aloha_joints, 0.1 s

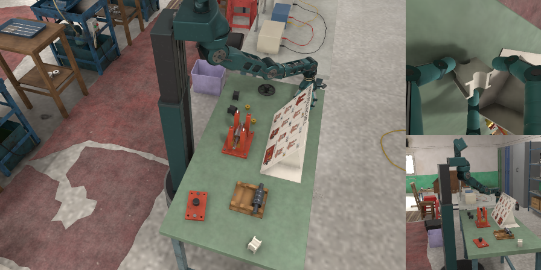R joints -32 52 35 -3 -74 139, 568 217 34, -1 -56 -83, -34 -78 53, 60, tips 0 -38 152, 34 19 152, -33 19 152. Torso joints 662. Base. Camera 250 -1124 1233, -13 65 -75, 98 18 -2
[-0.558, 0.902, 0.616, -0.050, -1.297, 2.419, 0.41, 0.000, -0.038, 0.152, 0.034, 0.019, 0.152, -0.033, 0.019, 0.152, 0.662, 0.000, 0.000, 0.000]

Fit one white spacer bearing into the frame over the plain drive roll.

[-0.557, 0.899, 0.619, -0.048, -1.295, 2.417, 0.39, 0.000, -0.036, 0.152, 0.032, 0.018, 0.152, -0.031, 0.018, 0.152, 0.662, 0.000, 0.000, 0.000]
